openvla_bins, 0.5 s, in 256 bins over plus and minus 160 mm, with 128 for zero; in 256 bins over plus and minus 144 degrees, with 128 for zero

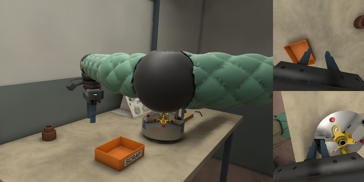R 203 117 1065, -5 98 21, -93 -12 35, 14. L -181 106 903, -5 98 21, -41 -21 89, 46. Base. Camera 451, 5 -98 -21

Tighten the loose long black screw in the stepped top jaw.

128 128 128 128 129 128 37 128 128 128 128 128 128 106 128 128 128
